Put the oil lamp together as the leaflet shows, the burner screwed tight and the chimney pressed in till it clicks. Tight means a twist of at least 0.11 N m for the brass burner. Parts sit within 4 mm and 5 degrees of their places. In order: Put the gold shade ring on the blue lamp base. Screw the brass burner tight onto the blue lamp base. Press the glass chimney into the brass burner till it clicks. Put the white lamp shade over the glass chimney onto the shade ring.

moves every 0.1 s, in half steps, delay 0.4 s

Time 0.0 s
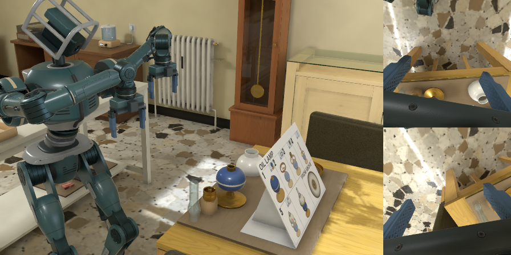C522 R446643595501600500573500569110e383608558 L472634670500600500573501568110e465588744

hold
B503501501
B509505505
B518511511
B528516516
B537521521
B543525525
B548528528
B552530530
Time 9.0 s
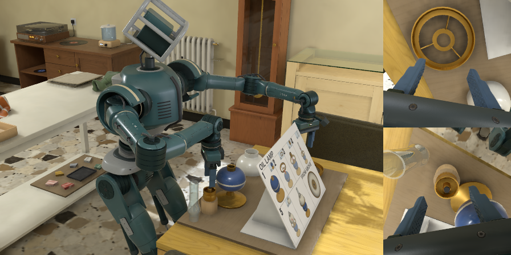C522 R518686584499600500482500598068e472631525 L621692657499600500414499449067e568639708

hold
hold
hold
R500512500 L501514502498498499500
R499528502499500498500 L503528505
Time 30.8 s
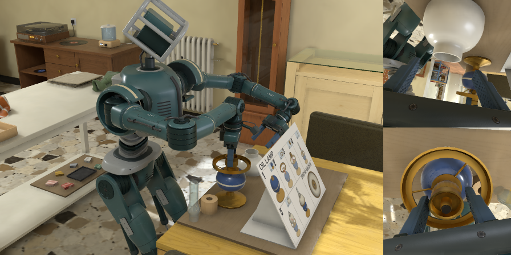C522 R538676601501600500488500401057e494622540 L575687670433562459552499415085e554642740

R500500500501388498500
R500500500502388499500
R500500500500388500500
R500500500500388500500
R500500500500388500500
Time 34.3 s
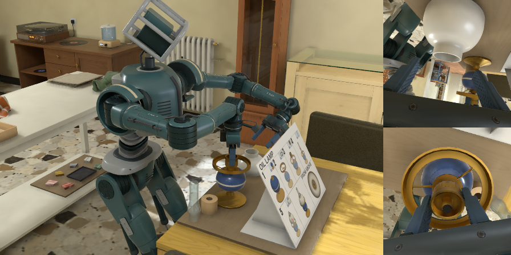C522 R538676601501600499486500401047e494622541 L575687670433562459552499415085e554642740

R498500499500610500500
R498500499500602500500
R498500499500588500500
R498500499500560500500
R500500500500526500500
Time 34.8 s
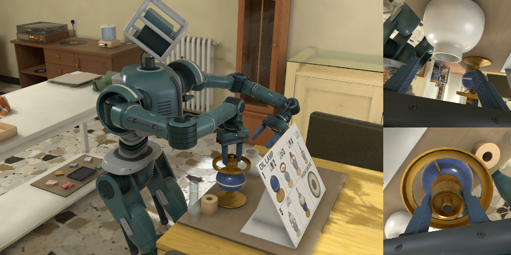C522 R538676601501600500407501464047e494622541 L575687670433562459552499415085e554642740

hold
hold
R498500499500500500514
R498500499500500500510
R500500500
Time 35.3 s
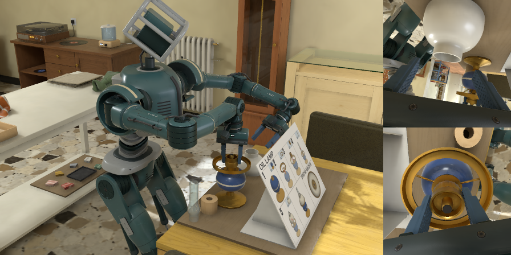C522 R538676601501600500402501519047e494622541 L575687670433562459552499415085e554642740

hold
R500500500500494500500
R500500500500470500500
R500500500500440500500
R500500500500414500500e500498500
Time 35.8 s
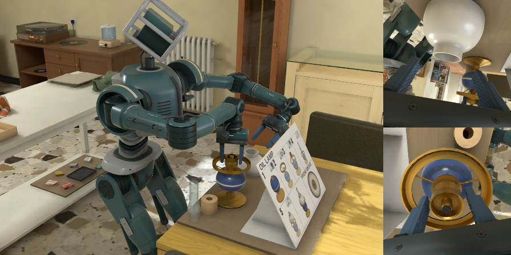C522 R538676601501600500402501519057e494622540 L575687670433562459552499415085e554642740

R500500500500396500500
R500500500500390500500
R500500500500390500500
R500500500500390500500
R500500500500388500500
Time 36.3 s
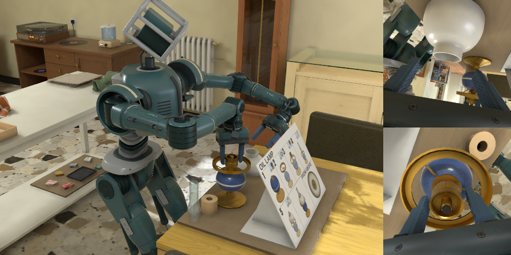C522 R538676601501600499409500458057e494621540 L575687670433562459552499415085e554642740

R500500500500388500500
R502500501500388500500
R502500501502388501500
R500500500502390501500
R500500500501390498500
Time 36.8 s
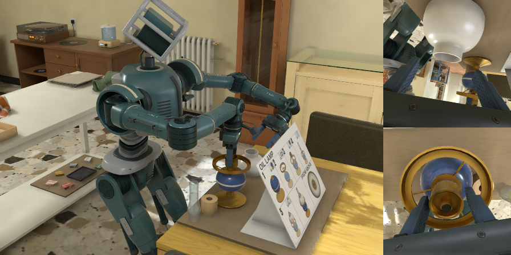C522 R538676601500600499481499402057e494622540 L575687670433562459552499415085e554642740

R500500500501388498500
R500500500500388500500
R500500500500390500500
R500500500500390500500
R500500500500388500500
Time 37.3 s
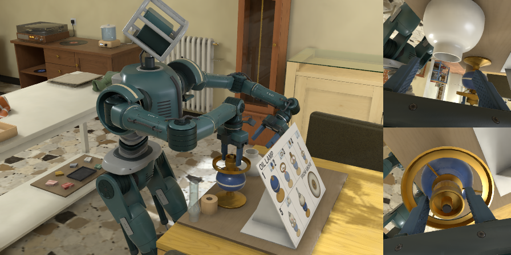C522 R538676601501600500583499444057e494623540 L575687670433562459552499415085e554642740

R500500500500388500500
R500500500500390500500
R500500500500390500500
R500500500500390500500
R500500500500404500500
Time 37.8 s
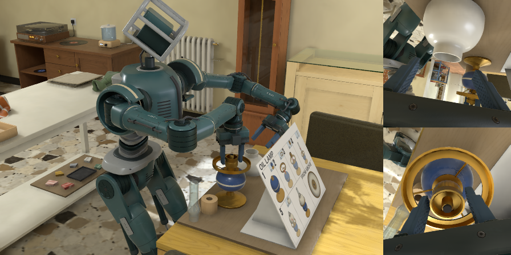C522 R538676601501600500594499535057e494624540 L575687670433562459552499415085e554642740

R500500500500426500487
R500500500500458500500
hold
R500500500499498502500
R498500499500504500500
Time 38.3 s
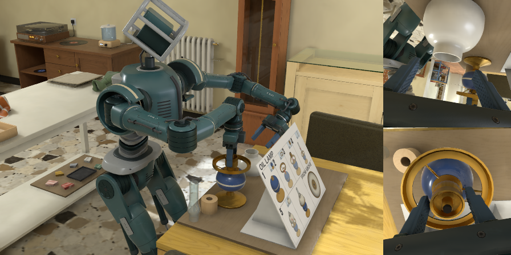C522 R538676601501600500524500597057e494624540 L575687670433562459552499415085e554642740

R500500500500530500496e499492498 Le499500502
R500500500500562500500
R500500500500588500500
R500500500500604500500
R499500498500610500500
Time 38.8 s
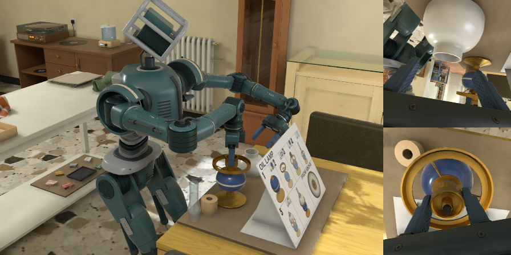C522 R538676601500600500521500598047e494624541 L575687670433562459552499415085e554642740

R499500498500610500500
R498500499499610502500
R500500500499612502500
R499500498500612500500
R499500498500612500500
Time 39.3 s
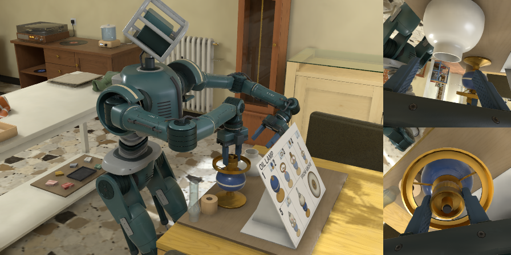C522 R538676601501600500592499540047e494624540 L575687671433562459552499415085e554642740

R499500498499612502500e500494500
R499500498499612502500
R498500499499610502500
R498500499499610502500
R498500499500612500500
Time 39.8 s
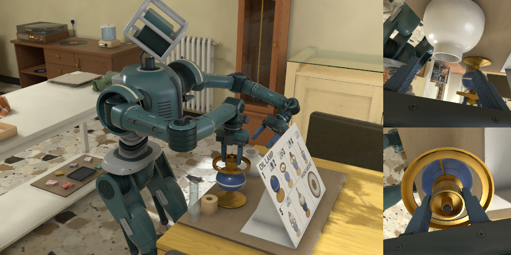C522 R538676601501600500579499439047e494623540 L575687671433562459552499415085e554641740

R498500499500612500500
R499500498499612502500e501492502
R498500499499612502500
R498500499500610500500
R498500499500610500500
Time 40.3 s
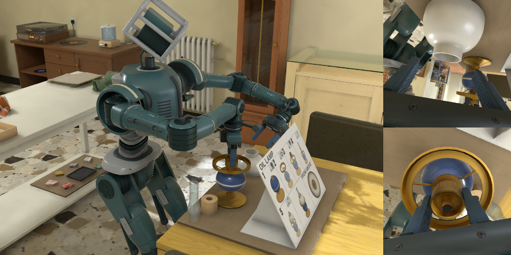C522 R538676601501600500486500401047e494623540 L575687670433562459552499415085e554641740

R498500499499612502500
R498500499499610502500
R498500499500594500500
R498500499499574502500
R498500499499544502500
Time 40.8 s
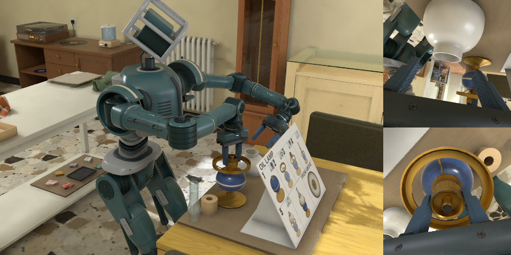C522 R538677601501600500411500454047e494622541 L575687671433562459552499415085e554642740

hold
hold
hold
R498500499500500500514
R498500499500500500510
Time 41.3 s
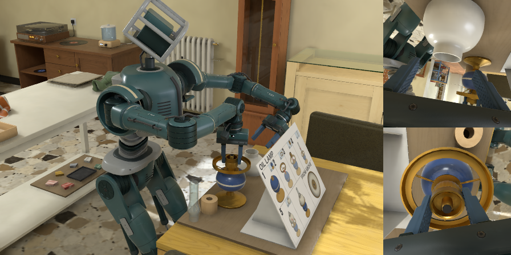C522 R538677601501600500402501519047e494622541 L575687670433562459552499415085e554642740

hold
hold
R502500501499482502500
R502500501500454500500
R500500500500426500500
R500500500500404500500
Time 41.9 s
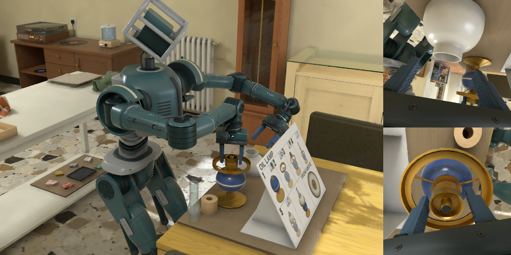C522 R538677601501600500402501520057e494622540 L575687670433562459552499415085e554642740

R500500500500392500500
R500500500500388500500
R500500500500388500500
R500500500502390501500
R500500500502390501500e500496500
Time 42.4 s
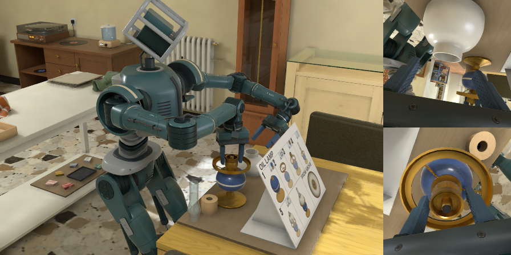C522 R538677601500600499405500468057e494622541 L575687670433562459552499415085e554642740

R501500498501388498500
R500500500501388498500
R500502500500388500500
R500500500500390500500
R500500500500390500500
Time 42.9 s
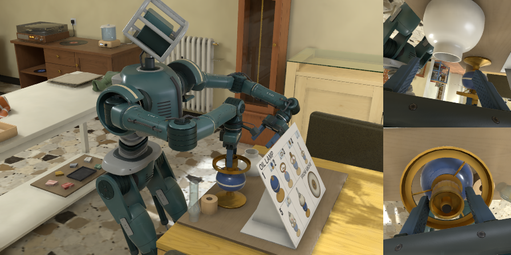C522 R538677601500600500481500402057e494623541 L575687670433562459552499415085e554641740

R500500500500388500500
R500500500500388500500
R500500500502390501500
R500500500502390501500
R500500500501388498500
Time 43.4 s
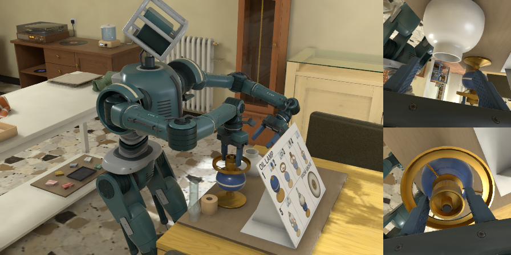C522 R538677601500600500583499444057e494623541 L575687670433562459552499415085e554641740

R500500500501388498500
R500500500500388500500
R500500500500390500500
R500498500500398500500
R500498500500414500500
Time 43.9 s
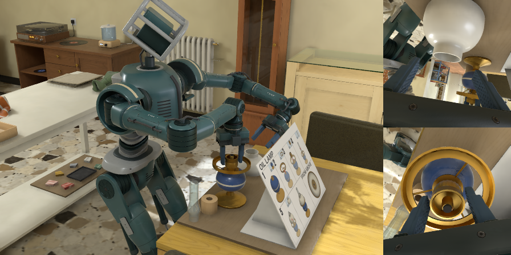C522 R538677601501600500594500535057e494624540 L575687670433562459552499415085e554641740

R500500500500440500487
R500502500500472500500
hold
hold
R501500498500518500500
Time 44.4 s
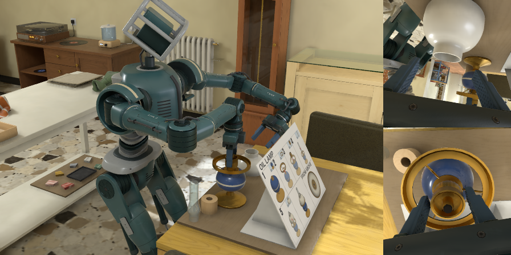C522 R538676601501600500524500597057e494624540 L575687670433562459552499415085e554641740

R501500498499548502496
R501500498499578502500
R501500498500600500500
R501500498498612499500e500492500 Le502500501
R501500498498616501500
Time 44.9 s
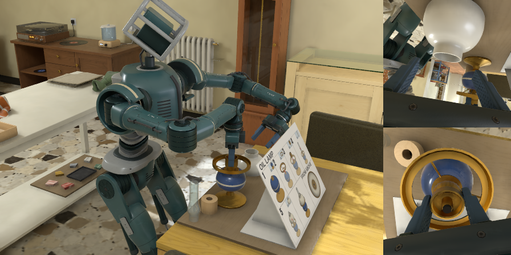C522 R538677601501600500521500598046e494624540 L575687671433562459552499415085e554641740

R499500498499616502500
R499500498500616500500
R499500498499616502500
R499500498499614502500
R499500498499614502500
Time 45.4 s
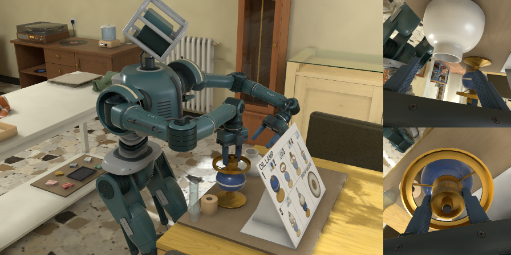C522 R538677601501600500589499546046e494623540 L575688671433562459552499415085e554641740

R499500498499616502500
R499500498499616502500
R499500498499616502500
R499500498499616502500e500494500
R499500498499614502500
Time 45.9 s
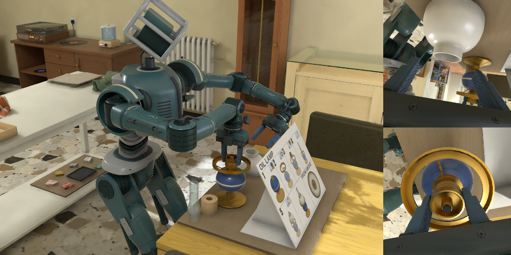C522 R538677601501600500575499434046e494624540 L575687671433562459552499415085e554641740

R498500499500614500500
R498500499500616500500
R498500499499616502500
R498500499499614502500
R498500499499604502500e501492502
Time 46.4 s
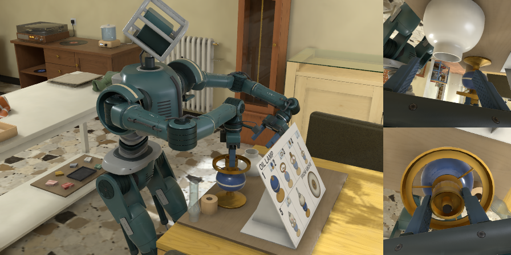C522 R538677601501600500486500401046e494623540 L575687670433562459552499415085e554641740

R498500499499588502500
R498500499499568502500
R498500499499552502500
R498500499499540502500
R500500500500532500500
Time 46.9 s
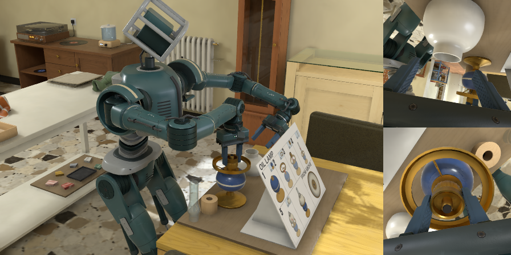C522 R538677601501600500404501471046e494622540 L575688670433562459552499415085e554641740

R500500500500524500500
R501500498499518502500
R500500500499512502500
R500500500500506500500
hold
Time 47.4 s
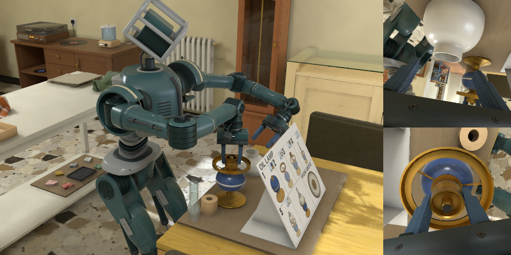C522 R538677601501600500401501512047e494622540 L575687670433562459552499415085e554641740

hold
R500500500500502500514
R500500500500502500511
hold
hold
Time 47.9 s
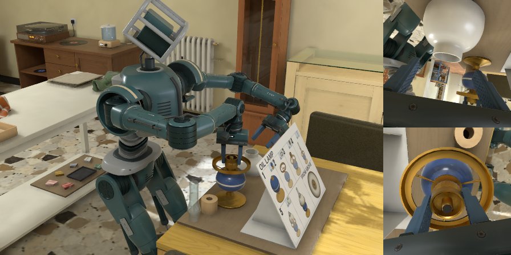C522 R538677601500600500402500519046e494622540 L575687670433562459552499415085e554641740

R500500500500486500500
R500500500500462500500
R500500500500438500500
R500500500500420500500
R500500500500410500500
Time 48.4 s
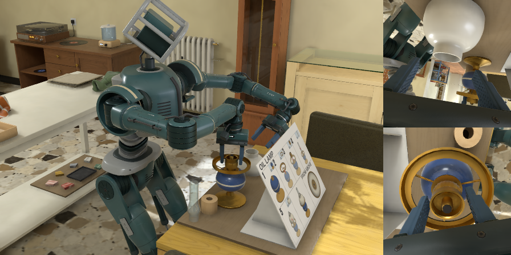C522 R538677601500600500402500518057e494622540 L575687670433562459552499415085e554641740

R500500500500408500500
R500500500500408500500
R500502500500408500500
R500502500500416500500
R500500500500428500500
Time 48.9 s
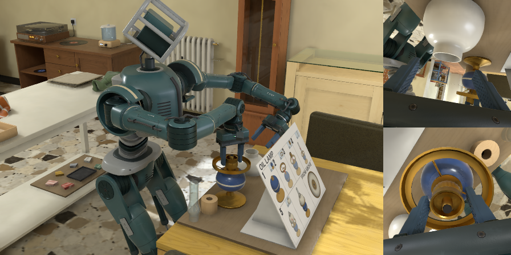C522 R538677601500600500412500452057e494622540 L575687670433562459552499415085e554641740

R500498500500450500486
R500500500500478500500
hold
hold
R500500500500514500500
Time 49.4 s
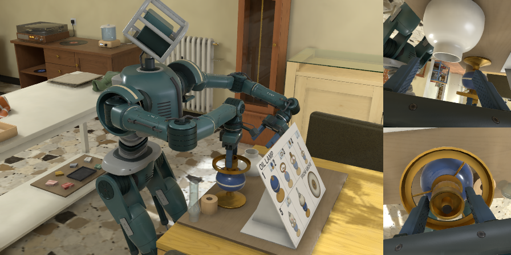C522 R538677601500600499473499404056e494623541 L575687670433562459552499415085e554641740

R500500500500540500500
R500500500500566500496e500494500
R500500500500584500500
R500500500500592500500
R501500498500596500500
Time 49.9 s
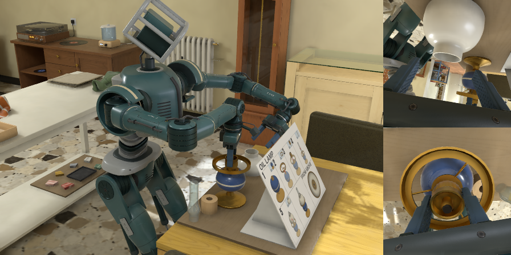C522 R538677601500600499468500405046e494623541 L575687670433562459552499415085e554641740

R501500498500592500500
R500500500500582500500
R500500500500568500500
R500500500499554502500
R500500500499540502500
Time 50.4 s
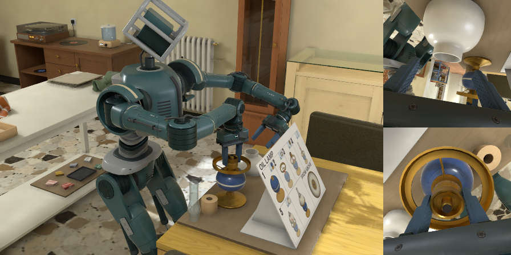C522 R538677601501600500410500457046e494623540 L575687670433562459552499415085e554641740

R500500500500530500500
R498500499500526500500
R500500500499520502500e500492500
R500500500499514502500
hold
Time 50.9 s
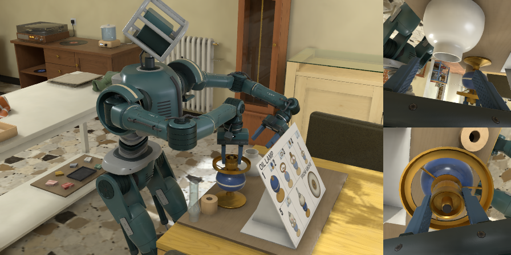C522 R538677601501600500400501509046e494623540 L575687670433562459552499415085e554641740

R499500498
hold
hold
R499500498500500500515
hold
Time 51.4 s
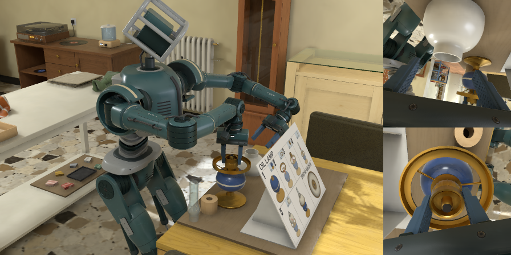C522 R538677601501600500402501519047e494622541 L575687671433562459552499415085e554641740

hold
hold
R500492500
R500476500
R500462500
R500454500
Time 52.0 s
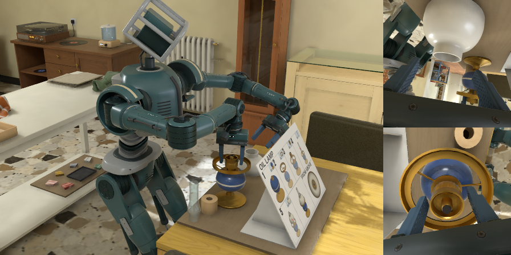C522 R538677601501600500402501519062e494622540 L575687670433562459552499415085e554641740

R493458490500500500496
R479468471
R460480451
R439490435
R425496427499502502500
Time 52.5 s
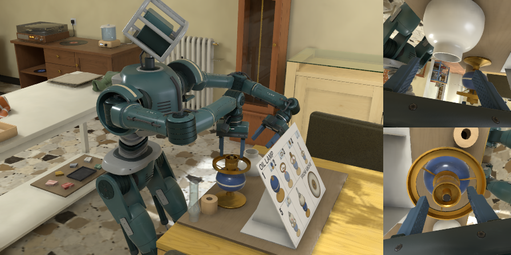C522 R538668601501600500402501519060e493618540 L575687670433562459552499415085e554641740

R419500425
R418506429
R417514433
R426522444
R447530458
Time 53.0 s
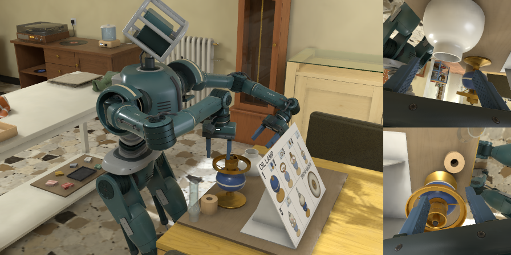C522 R523664585501600500402501520058e478616528 L575687670433562459552499415085e554641740

R470534475
R488530490
R499518498
R500508500
hold
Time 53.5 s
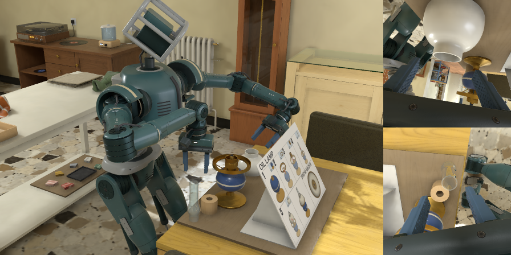C522 R504671569500600500402500520058e450622518 L575687670433562459552499415085e554641740

hold
hold
R499516502 L491510495
R499534504501500498500 L482520489
R499550502e496514499 L473524484499500502500
R498558499 L471526484
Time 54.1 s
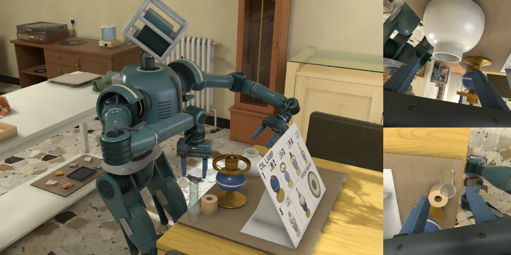C522 R504674569500600500402500520058e449623517 L575687670433562459552499415085e554641740

R500554500 L473526484
R500546500 L477522487
R500536500 L480516490
R500528500 L486512492
R500518500 L491508493
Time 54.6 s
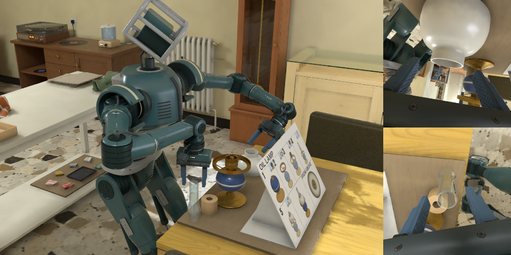C522 R503684569501600500402501520058e449626517 L570692667433562459552500415085e553643740

R500512500 L495506496
hold
hold
R500500500500502500462 L500500500500500500460
hold
